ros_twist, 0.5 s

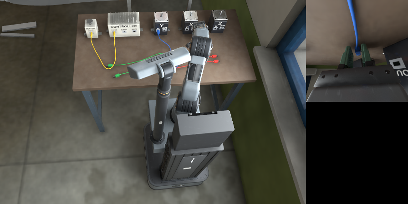R 537 -187 872, 25 -29 -92, 74 67 -1, 25. Base. Camera -526 281 2163, 45 -7 -89, -11 -99 3

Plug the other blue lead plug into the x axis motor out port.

twist: {linear: {x: -0.001, y: 0.001, z: -0.003}, angular: {x: 0.01, y: -0.01, z: 0.00}}
gripper: {position: 0.000}
cmd_vel: {linear: {x: 0.000, y: 0.000}, angular: {z: 0.000}}
